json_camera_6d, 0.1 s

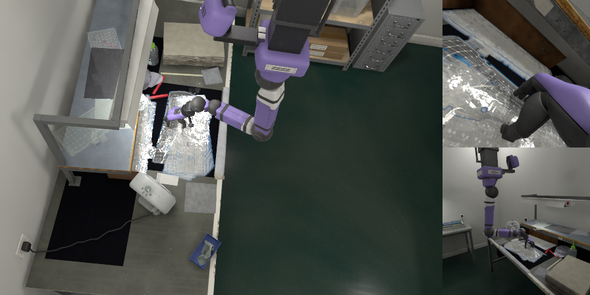R -237 -113 2017, -7 46 88, -99 -16 0, 64, tips 15 5 123, 21 83 123, 4 85 123, -12 82 120, -28 83 106. Camera 1783, 13 -45 -88
{"arm": {"position": [-0.237, -0.113, 2.017], "rotation": [-0.140, 0.874, -0.466, -0.988, -0.157, 0.003], "gripper": 0.064, "thumb": [0.015, 0.005, 0.123], "index": [0.021, 0.083, 0.123], "middle": [0.004, 0.085, 0.123], "ring": [-0.012, 0.082, 0.120], "little": [-0.028, 0.083, 0.106]}}

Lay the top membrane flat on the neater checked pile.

{"arm": {"position": [-0.231, -0.111, 2.017], "rotation": [-0.140, 0.874, -0.466, -0.986, -0.168, -0.019], "gripper": 0.042, "thumb": [0.015, 0.020, 0.122], "index": [0.021, 0.074, 0.123], "middle": [0.004, 0.080, 0.123], "ring": [-0.012, 0.079, 0.120], "little": [-0.028, 0.079, 0.107]}}
